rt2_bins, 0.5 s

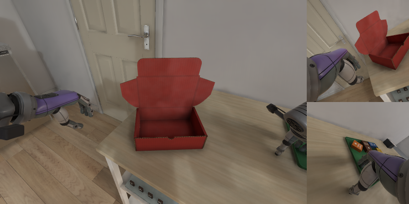R 550 -430 778, 1 -2 -100, 37 -93 2, 78, tips 15 0 124, 21 94 125, 4 93 125, -13 93 122. L 470 260 914, 28 -15 -95, -91 27 -31, 26, tips 15 -26 125, 21 -67 125, 4 -67 125, -12 -68 121. Base. Camera 205 12 1198, 80 11 -60, 13 -99 0

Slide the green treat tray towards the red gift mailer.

0 127 179 128 127 128 161 49 128 128 128 128 128 128 128 128 128 128 128 128 128 128 128 128 128 128 185 128 128 128 128 128 128 128 128 128 128 128 128 128 128 128
